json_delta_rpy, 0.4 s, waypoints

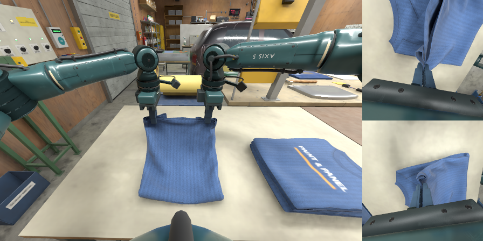R 484 -98 1000, 0 0 -100, -100 1 0, 4. L 487 102 996, -1 1 -100, -100 2 1, 4. Base. Head 0 36. Camera 117 0 1261, 81 0 -59, 0 -100 0

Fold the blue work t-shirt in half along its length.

{"right": {"position": {"x": 33.5, "y": -0.4, "z": -34.6}, "rotation": {"roll": 0.1, "pitch": 0.6, "yaw": 0.0}, "grip": 0.00}, "left": {"position": {"x": 33.2, "y": -0.1, "z": -35.2}, "rotation": {"roll": 0.0, "pitch": 0.4, "yaw": -0.5}, "grip": 0.00}, "base": {"forward": -0.5, "left": 0.0, "turn_left": 0.0}}
